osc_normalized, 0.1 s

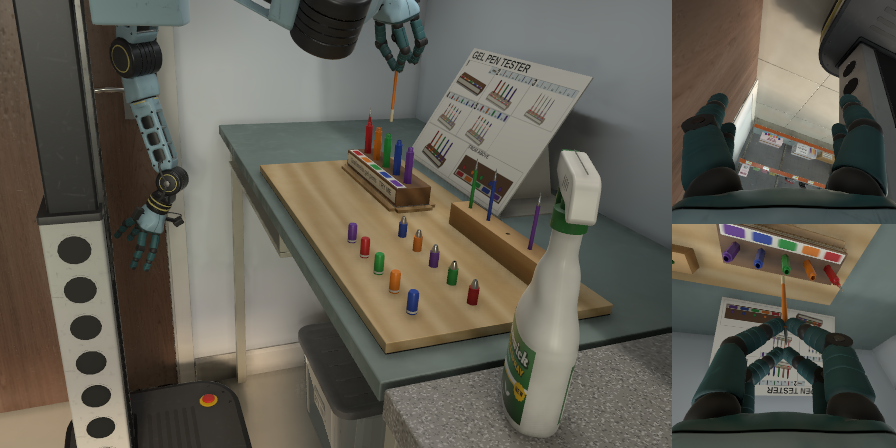R 506 -137 1181, 34 11 -93, -22 97 3, 0, tips 19 -6 131, 19 10 131, -19 4 130, -19 -6 130. L -20 283 643, -51 8 -86, 27 -93 -25, 112, tips 19 66 131, 19 -66 131, -19 -66 131, -19 66 131. Base. Camera 15 -1149 1323, 32 86 -40, 94 -32 5

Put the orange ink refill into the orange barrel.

[0.000, 0.057, -0.039, 0.001, -0.010, 0.031, 1.00, 0.000, 0.000, 0.000, 0.000, 0.000, 0.000, 0.000, 0.000, 0.000, 0.000, 0.000, 0.000, 0.000, 0.003, -0.001, 0.000, 0.000, 0.000, -1.00, 0.000, 0.000, 0.000, 0.000, 0.000, 0.000, 0.000, 0.000, 0.000, 0.000, 0.000, 0.000, 0.000, 0.000, 0.000]
